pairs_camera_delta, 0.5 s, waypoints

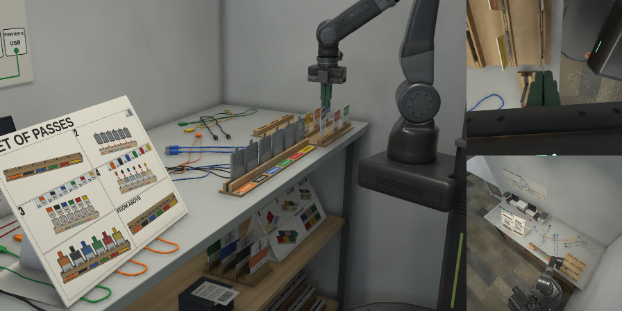R 293 -162 1738, 1 95 32, 89 14 -43, 1. Base. Camera 1413, 0 -95 -31

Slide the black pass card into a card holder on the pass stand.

position x=-93 y=+1 z=-163 rotation rx=-0.6 ry=-7.5 rz=-2.1 grip=-1 | base forward=+0 left=+0 turn_left=+0.0
